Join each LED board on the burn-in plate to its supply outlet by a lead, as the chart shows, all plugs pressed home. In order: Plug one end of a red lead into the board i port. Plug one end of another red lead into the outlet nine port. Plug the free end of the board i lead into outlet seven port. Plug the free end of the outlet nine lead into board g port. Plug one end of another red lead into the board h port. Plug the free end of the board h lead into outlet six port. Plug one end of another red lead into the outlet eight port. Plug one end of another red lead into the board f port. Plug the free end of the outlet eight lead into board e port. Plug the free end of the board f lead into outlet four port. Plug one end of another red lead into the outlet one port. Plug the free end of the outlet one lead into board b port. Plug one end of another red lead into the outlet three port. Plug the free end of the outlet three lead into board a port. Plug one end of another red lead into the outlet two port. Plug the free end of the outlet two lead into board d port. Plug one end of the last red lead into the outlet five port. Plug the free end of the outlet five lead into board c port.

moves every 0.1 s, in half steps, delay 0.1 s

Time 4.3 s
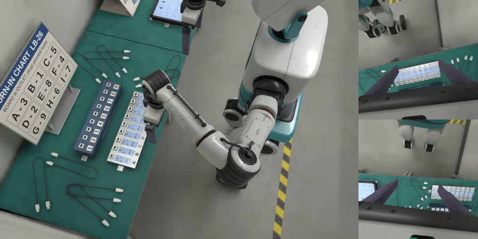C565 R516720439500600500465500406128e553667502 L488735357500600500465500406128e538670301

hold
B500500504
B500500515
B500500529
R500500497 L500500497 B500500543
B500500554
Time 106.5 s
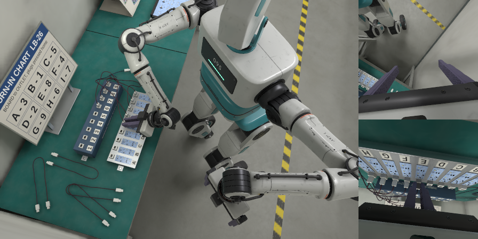C565 R446786382426564521473501404012e461703421 L536735290500600500549500413128e611670293

hold
hold
R499508501
R500498500500500494513e498486504
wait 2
R500498500
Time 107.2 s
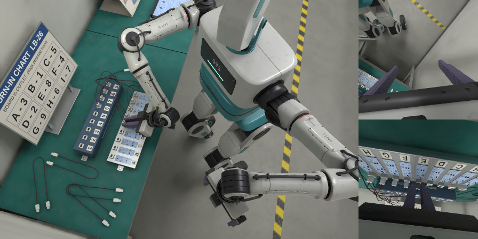C565 R446786382428566521473501404024e461702421 L535735290500600500549500413128e611670293

R503496500
R517480495
R532456490
R532424490499500499500
R522398494498500491500e503414519
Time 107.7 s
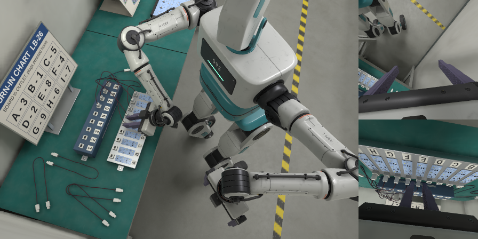C565 R450781381428566521473501404025e462699420 L535735290500600500549500413128e611670293

R508388503496500477500e495398551
R499392517493500466500e478418590
R485416549491500460500
R475442579491500457500
R471474599491500457500
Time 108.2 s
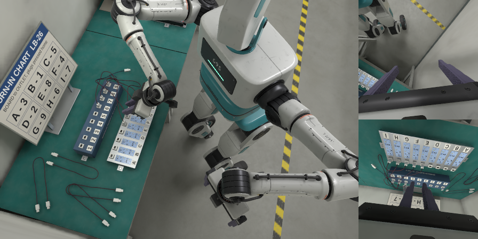C565 R452754385445582516474502403025e457679440 L536735290500600500549500413128e611670293

R468500607491500457500
R467514610491500457500
R467516610491500457500e517542644
R467514610491500460500e530536626
R467514610491500460500
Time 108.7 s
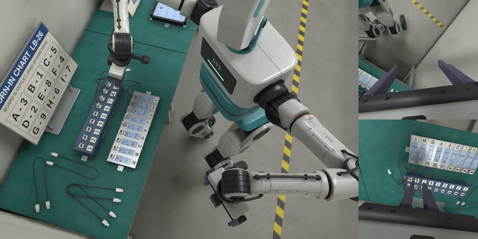C565 R443752414484598507476502403025e455687484 L535735290500600500549500413128e611670293

R469514609491500457500
R469516609491500457500
R468522607491498460500
R472534603491498460500
R481560584491498460500
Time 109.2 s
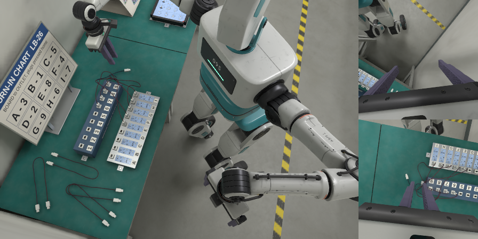C565 R434757444524597496477502403025e463697506 L535735290500600500549500413128e611670293

R491586559491498460500e484530479
R501604528491498463500e472536460
R508608509493500468500e470542449
R510590499497500481500
R507566499497500494500
